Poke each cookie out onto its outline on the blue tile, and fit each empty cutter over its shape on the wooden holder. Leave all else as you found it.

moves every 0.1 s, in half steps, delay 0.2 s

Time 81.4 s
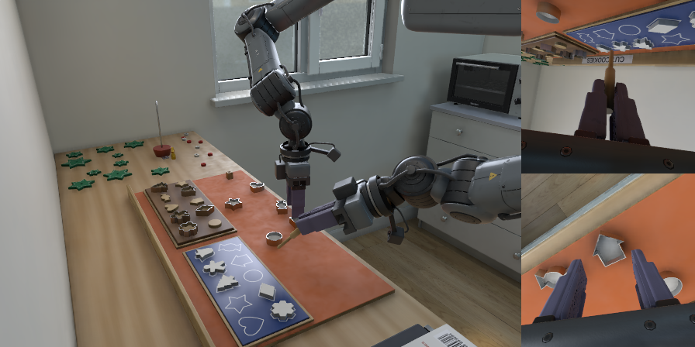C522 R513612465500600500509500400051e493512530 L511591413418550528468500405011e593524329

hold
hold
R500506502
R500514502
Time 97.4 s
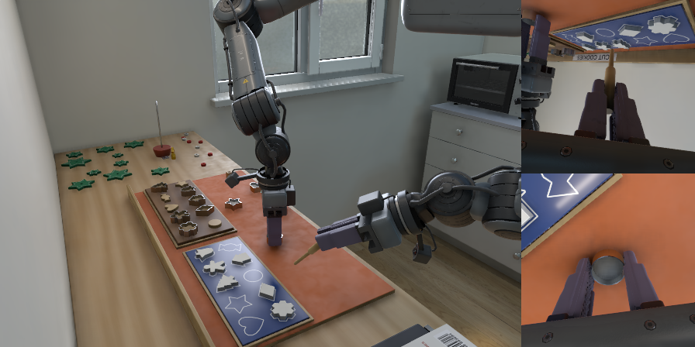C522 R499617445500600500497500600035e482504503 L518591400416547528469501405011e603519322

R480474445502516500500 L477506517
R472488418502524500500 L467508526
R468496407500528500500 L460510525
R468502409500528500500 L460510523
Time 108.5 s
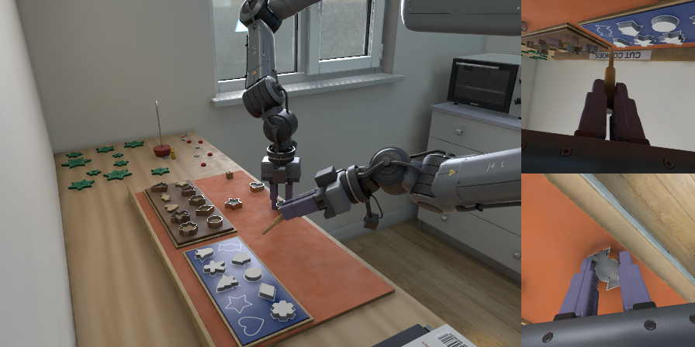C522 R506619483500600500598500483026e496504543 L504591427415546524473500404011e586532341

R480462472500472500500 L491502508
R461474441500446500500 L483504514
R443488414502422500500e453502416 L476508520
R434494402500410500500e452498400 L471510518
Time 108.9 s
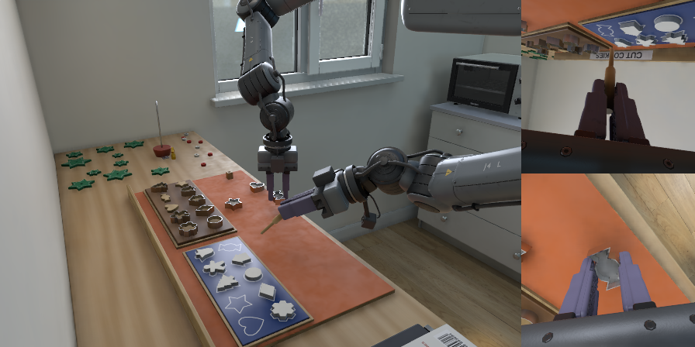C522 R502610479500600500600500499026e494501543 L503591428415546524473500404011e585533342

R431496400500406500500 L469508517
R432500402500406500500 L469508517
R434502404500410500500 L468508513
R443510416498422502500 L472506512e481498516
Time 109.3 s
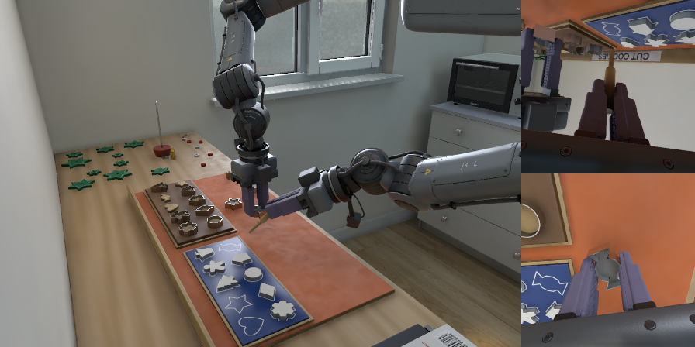C522 R487609457501600500577499563026e485501523 L496593432415546524473500404011e582534347

R455518432498436502500 L479504509
R473520459500458500500 L487504505
R488516480500480500500 L492502502
R494510493
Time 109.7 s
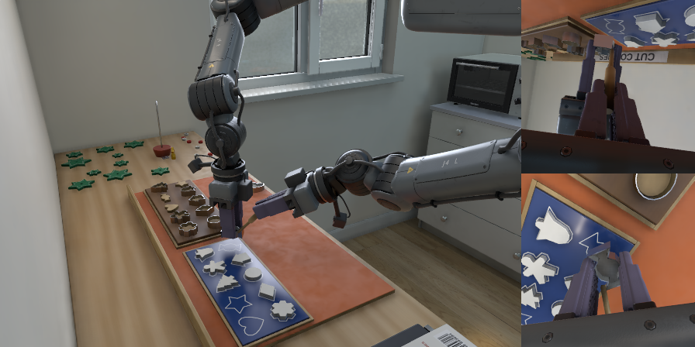C522 R476612440500600500533500594026e481501502 L490595435415546524473500404011e578535351

hold
hold
hold
hold
hold
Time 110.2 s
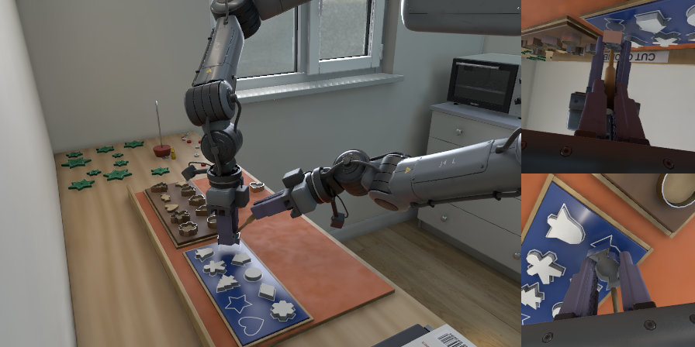C522 R475613438500600500528500596026e481502498 L490595435415546524473500404011e578535352

R500500502
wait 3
R500506500 L496506501
R500510502 L490514502
R502512502 L487518505
R500510500 L487520505
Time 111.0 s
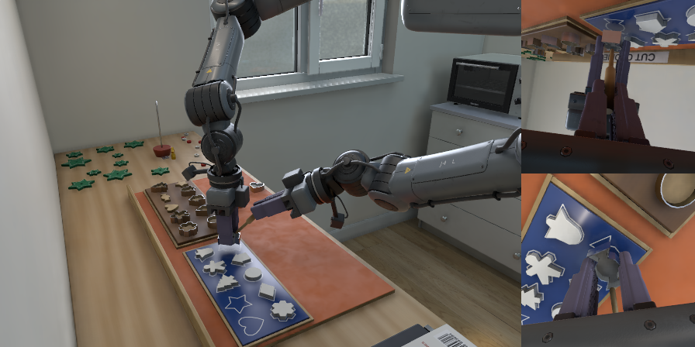C522 R475614439500600500528500596026e482502499 L490595435415546524473500404011e578535352

R500506500 L488518503
L488514503
R500502500 L488512503
L490512502
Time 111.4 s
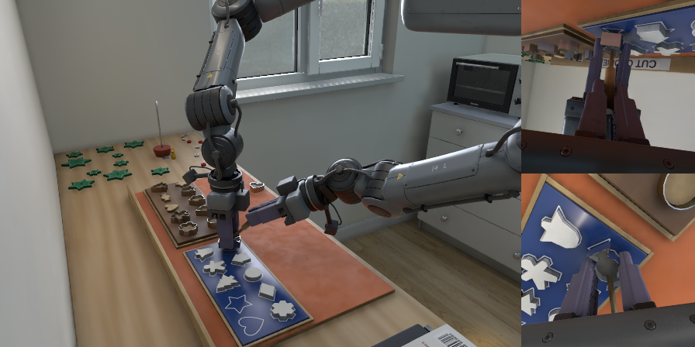C522 R475616439500600500528500596026e482503498 L487600436415546524473500404011e577536355

hold
hold
R500498498 L500500500
hold
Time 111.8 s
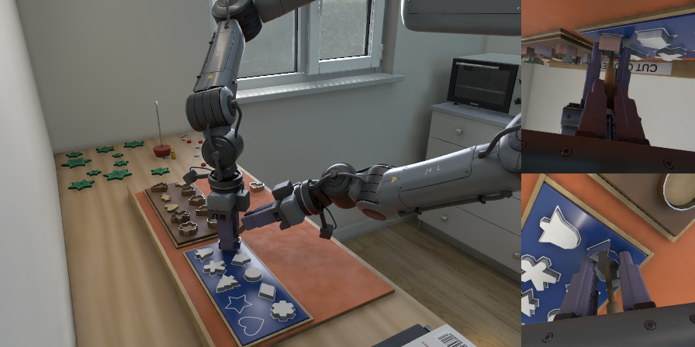C522 R475616439500600500528500596026e482503498 L485602436415546524473500404011e576537357

hold
hold
L510488498
R500498500 L522476495e503490477
R500490500 L531466491e507486468
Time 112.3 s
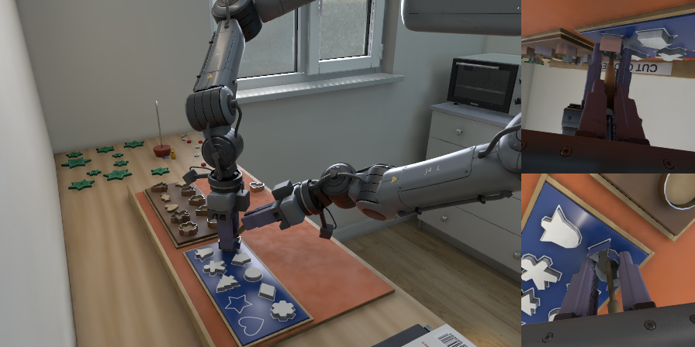C522 R475616439500600500528500596026e482503498 L485602436415546524473500404011e576537357

R498480502 L537462484e514486462
R492470512500504500500 L548466465e526484449
R481468525500512500500 L557474443500498500500e538480439
R457478548500526500500 L555482423e549474432
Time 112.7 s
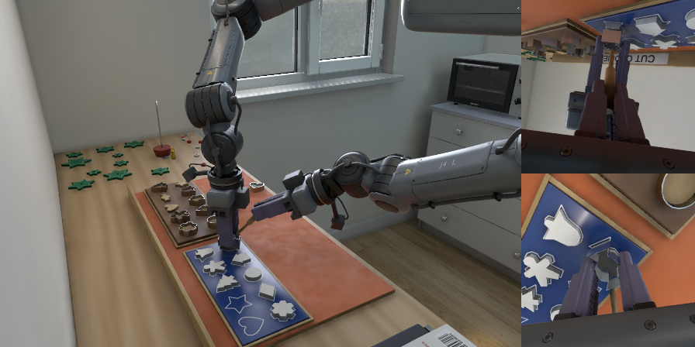C522 R475614439500600500528500596026e482502499 L491595434415546524473500404011e578534351

R438492573500538500500 L550490407500498502500e555468431
R431498587500544500500 L542496399500496502500e557464431
R431500587500544500500 L539498397e558460436
R429500587500544500500 L537500396500498500500e561456442
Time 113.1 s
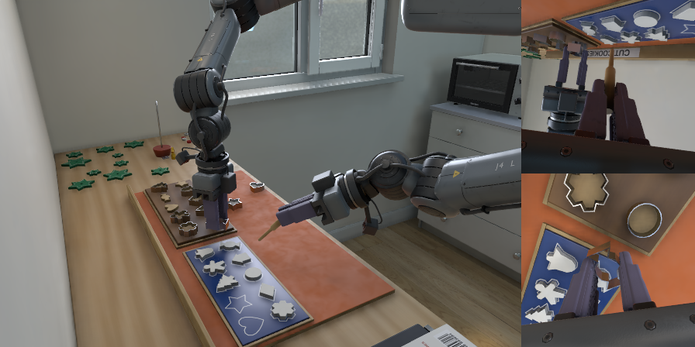C522 R466609449500600500546500589026e481498509 L503590418414546523474500403011e589528336

R427500587500544500500 L535502394500498500500e560454448
R429500587500544500500 L531504397500496500500e558456455
R429500587500546502500 L529504400e555456462
R430500585500544502500 L526504411500498500500e547462471
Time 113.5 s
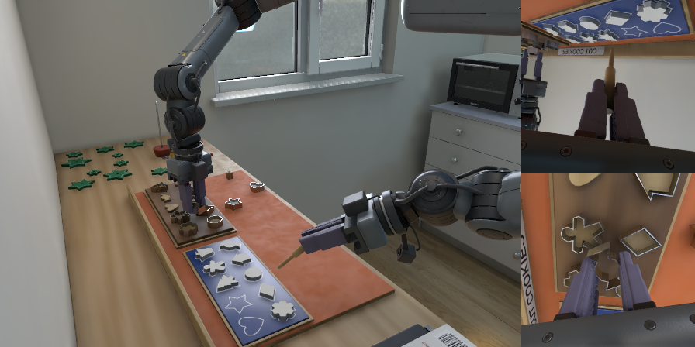C522 R452609466500600500570500571026e482497520 L511590397414546521476499403011e602519322

R432502584500542500500 L519504428500498500500e537470480
R440504572500538500500 L511502457e522482489
R451506558500530500500 L506502478e511492496
R469508535502518500500 L502500491e503496497
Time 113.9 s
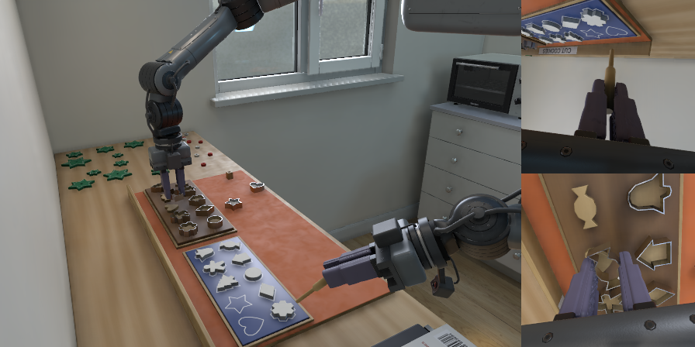C522 R435609488500600500592500540026e484497524 L517591375413546519478500402011e612510315

R485510517502508502500
R495512505500504502500
R498512502
hold
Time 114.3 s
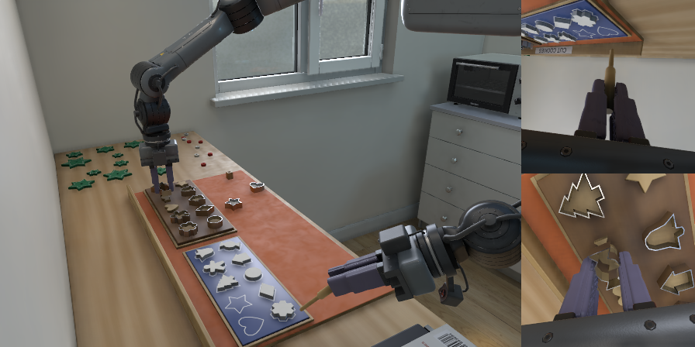C522 R427611497500600500597500525026e484499521 L518591372413546519478500402011e614509314

hold
hold
R502500500
R502504500
R500508500
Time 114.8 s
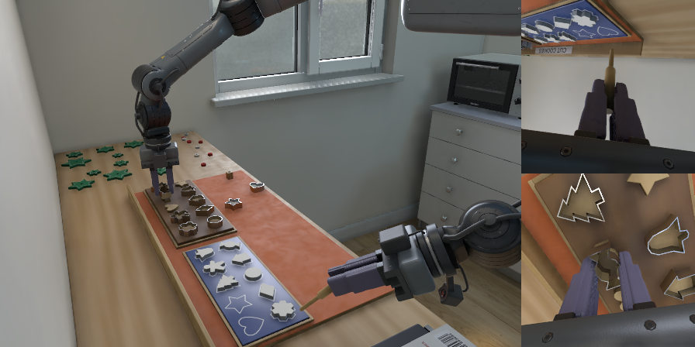C522 R427613497500600500597500524026e484501520 L518591372413546519478500402011e614509315

R500510500
R500510502
R500512502
R500500502
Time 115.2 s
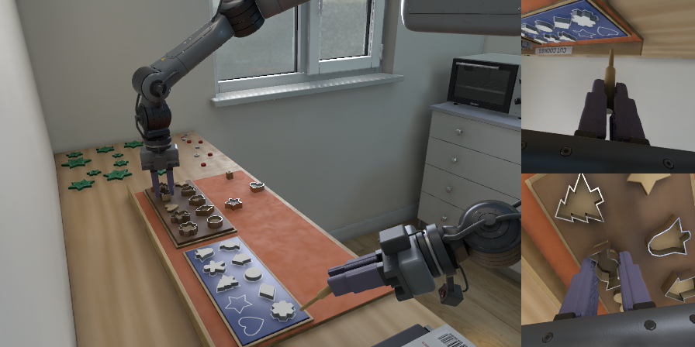C522 R427614497500600500597500524026e484501519 L518591372413546519478500402011e614509315

hold
hold
hold
hold
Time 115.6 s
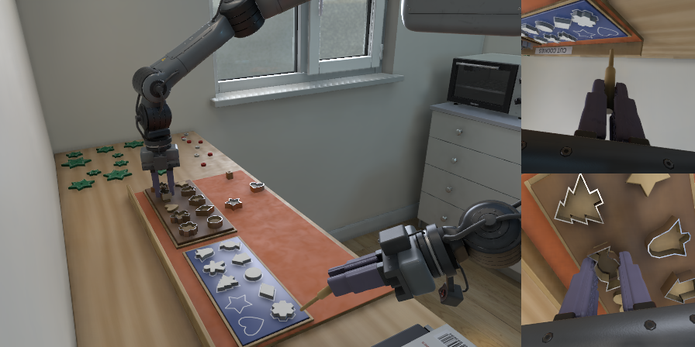C522 R427614497500600500597500524026e484501520 L518591372413546519478500402011e614509315

hold
R500498500
R500494500
R500492500504500501500
R500494500511500504500
R500500500513500503500
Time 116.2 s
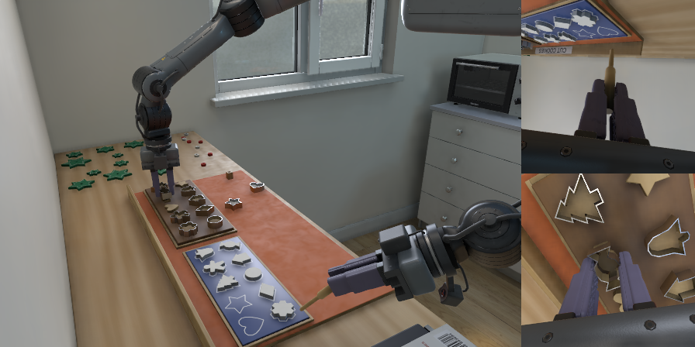C522 R427613497499600501597500524026e484501520 L518591372413546519478500402011e614509315

R500504500
R500506498
R500510500
R500510500
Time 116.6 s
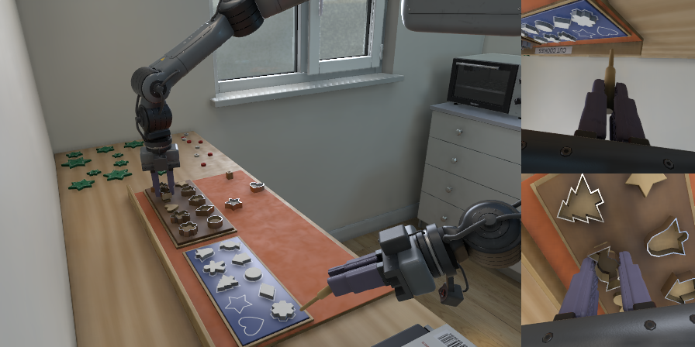C522 R427613497498600507597500524026e483501518 L518591372413546519478500402011e614509315

R500510500
R500508500
hold
R500502500
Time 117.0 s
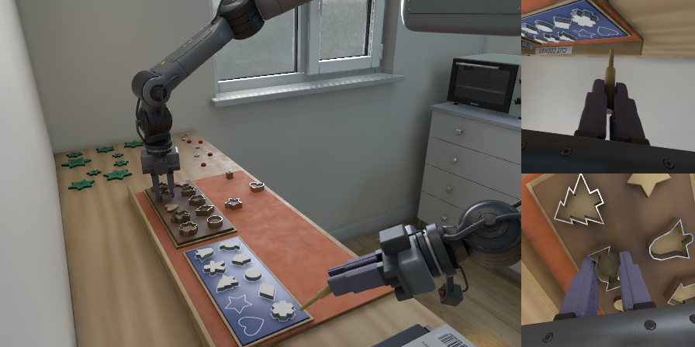C522 R427616498498600507597500524026e484502517 L518591372413546519478500402011e614509315

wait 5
R500500498
hold
hold
hold
R500500500500500500524
hold
hold
hold
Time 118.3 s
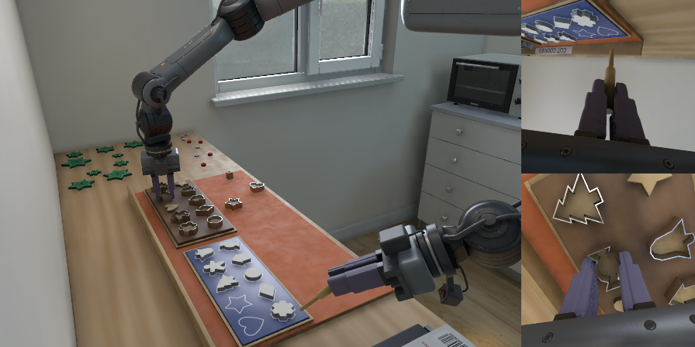C522 R427616497498600507597500524026e484503516 L518591372413546519478500402011e614509315

hold
hold
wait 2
R500484500
R502468502
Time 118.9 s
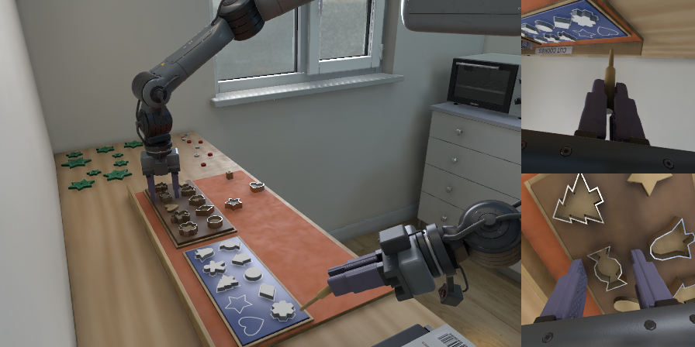C522 R427616497498600507597500524050e484503516 L518591372413546519478500402011e614509315

R513466505500508500500
R533474509500518500500
R565486519498536498500
R592496527496554499500
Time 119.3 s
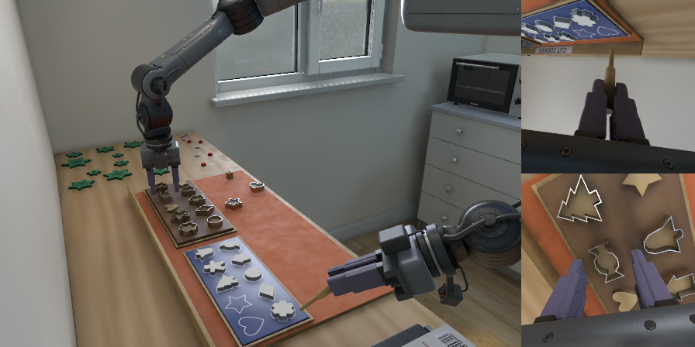C522 R428612497498600507597501523050e484499521 L518591372413546519478500402011e614509315

R605500533496562499500
R609500532496562499500e543482585
R611500531496562501500
R611500531496564501500
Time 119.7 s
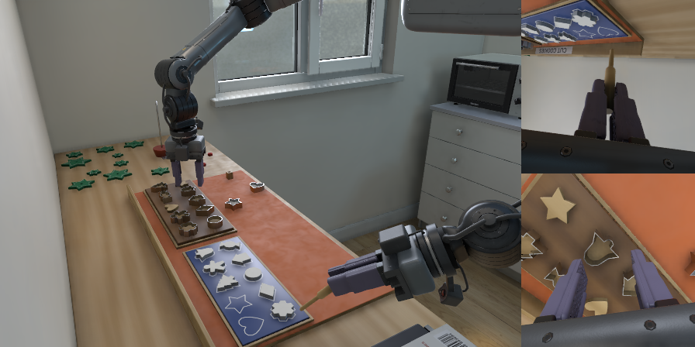C522 R447609503500600505599501485050e491497540 L518591372413546519478500402011e614509314

R609502532496564499500
R605502531496562501500
R591508525496554501500
R572516521498542500500
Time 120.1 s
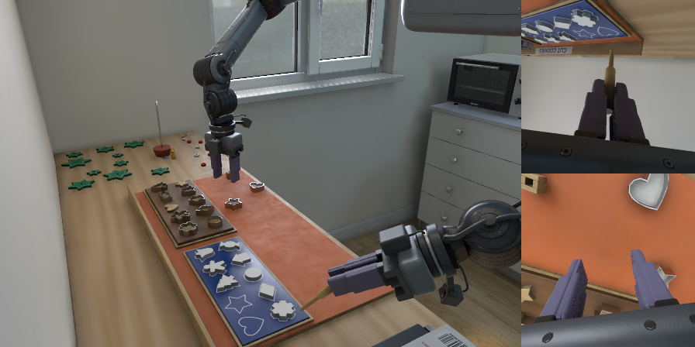C522 R471609510501600502580500440050e502492557 L518591372413546519478500402011e614509314

R546518513498526500500
R524516505498512500500
R507508503500506500500
R500502500
